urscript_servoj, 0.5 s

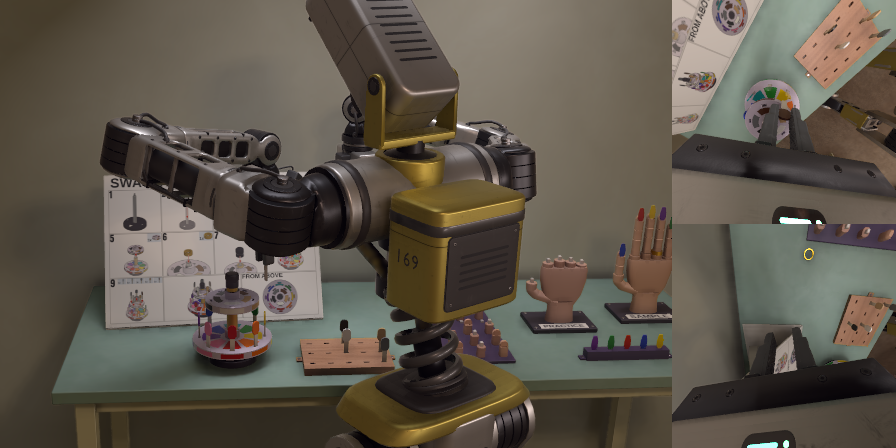R joints 81 46 -69 87 -98 103 141, 500 -260 232, 0 0 -100, -98 20 0, 24. L joints 100 21 -102 101 99 -77 -12, 407 23 200, 0 -5 -100, -100 1 0, 16. Torso joints 434. Base. Camera -931 851 774, 76 -57 -31, -59 -81 3
servoj([1.4054, 0.7957, -1.2130, 1.5163, -1.7032, 1.8043, 2.4574]) # right
rq_move(200) # right
servoj([1.7490, 0.3608, -1.7767, 1.7597, 1.7225, -1.3478, -0.2150]) # left
rq_move(218) # left
set_torso([0.434])
set_base([0.000, 0.000, 0.0000])

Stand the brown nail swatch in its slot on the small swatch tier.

servoj([1.4069, 0.7961, -1.2126, 1.5161, -1.7026, 1.8057, 2.4569]) # right
servoj([1.7530, 0.3975, -1.8218, 1.6834, 1.7162, -1.3275, 0.0944]) # left
rq_move(223) # left
set_torso([0.432])
